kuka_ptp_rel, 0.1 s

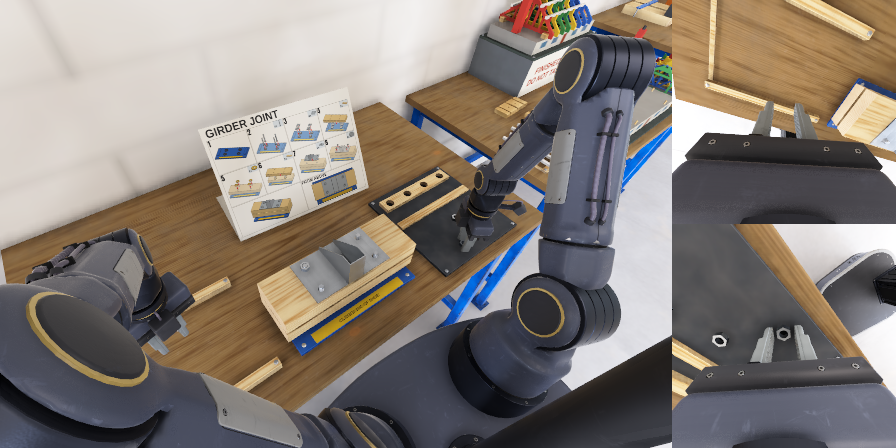R joints 13 34 -26 118 -6 20 -86, 341 -386 14, 0 0 -100, -85 53 0, 30. L joints 13 12 -1 114 -25 52 21, 376 325 171, 0 0 -100, 35 -94 0, 29. Torso joints 582. Base. Camera 33 234 760, 54 -36 -76, -52 -85 3

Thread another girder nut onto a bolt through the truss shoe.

R: GRIP(0.0)
